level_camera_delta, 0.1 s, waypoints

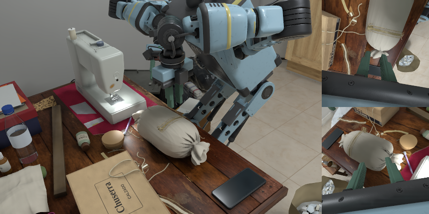R -39 487 929, -13 67 -73, -99 0 17, 44. L 9 456 713, 1 100 1, 78 -1 63, 22. Camera 688, -4 55 83, 100 7 0

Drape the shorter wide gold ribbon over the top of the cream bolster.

done
